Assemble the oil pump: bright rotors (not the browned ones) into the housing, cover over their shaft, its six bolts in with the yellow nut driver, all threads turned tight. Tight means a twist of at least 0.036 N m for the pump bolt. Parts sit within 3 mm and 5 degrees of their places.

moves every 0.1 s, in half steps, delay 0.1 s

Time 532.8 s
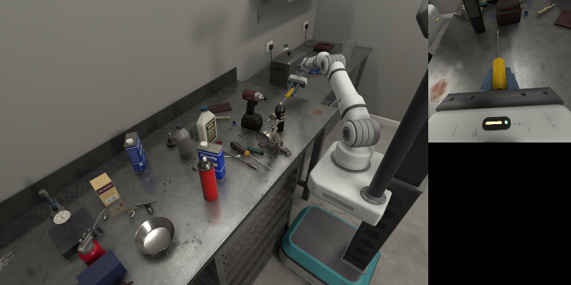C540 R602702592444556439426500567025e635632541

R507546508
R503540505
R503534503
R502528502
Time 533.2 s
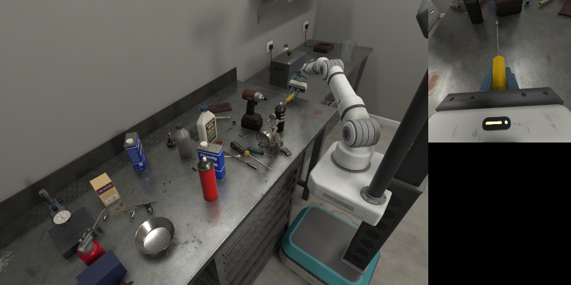C540 R603711593444556439426499567025e636640543

R502520502
R502512502
hold
hold
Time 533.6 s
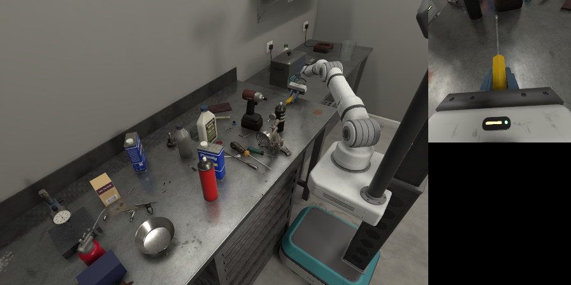C540 R603715593444556439426499567025e636643544

hold
R498500502500500498525
hold
hold
hold
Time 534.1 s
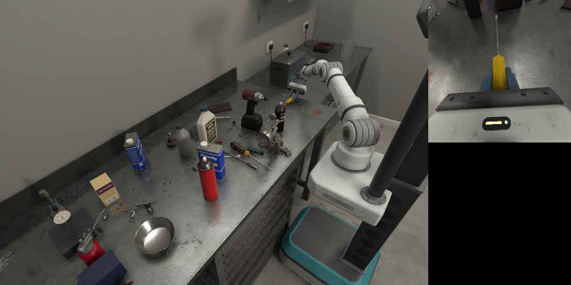C540 R603715593444556439426500567031e636643544

hold
hold
R500498500
R500492500
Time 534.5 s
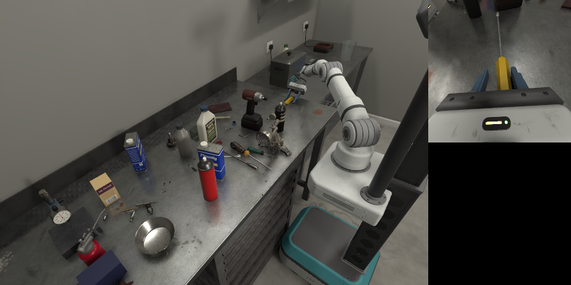C540 R603715593445557439426500567050e636643544

R500484500
R500470498
R499452496
R498432491
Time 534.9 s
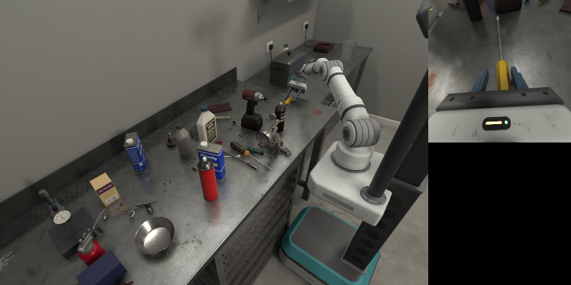C540 R603709593444557439426500568050e636639543

R495414487
R494402482
R494398480
R494406480
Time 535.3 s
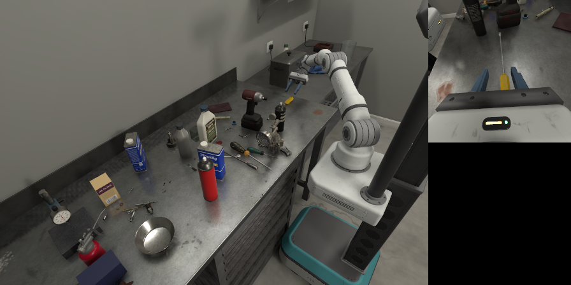C540 R602691590445557440426500568050e635625538

R495418483
R496442489
R497462493
R498482498
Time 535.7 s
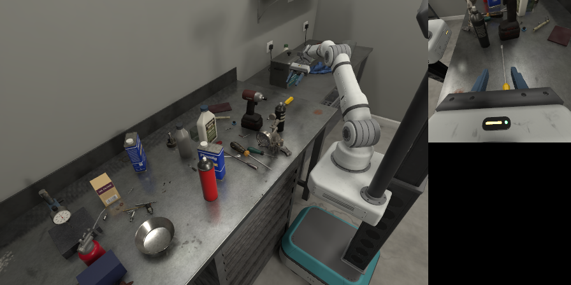C540 R601678588444557440426500568050e635618534

hold
hold
hold
hold
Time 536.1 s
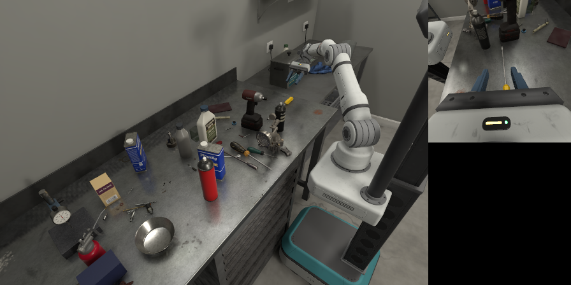C540 R601677588445557439426500567050e635617533

hold
hold
hold
hold
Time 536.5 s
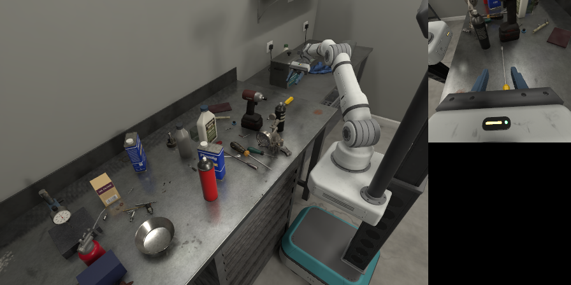C540 R601677588444557439426500567050e635617533

hold
hold
hold
hold
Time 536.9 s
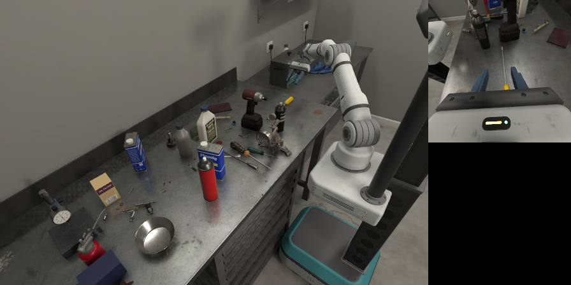C540 R601677588444557439426500567050e635617534

done
